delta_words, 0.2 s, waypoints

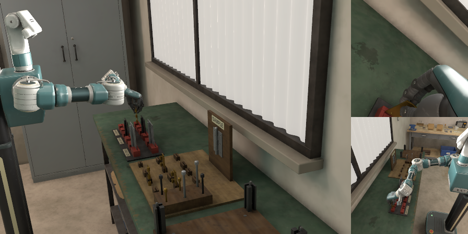R -245 607 1899, 6 100 -1, 95 -5 29, 0, tips 15 41 125, 24 54 125, 6 54 125, -10 43 56, -22 42 51. Base. Camera 1490, -2 33 95, 100 6 0

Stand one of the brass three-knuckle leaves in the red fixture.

R right 2 down 5 near 1 tipaway 0t503515494i498494497m499492496r500500500l500500500 B500500500
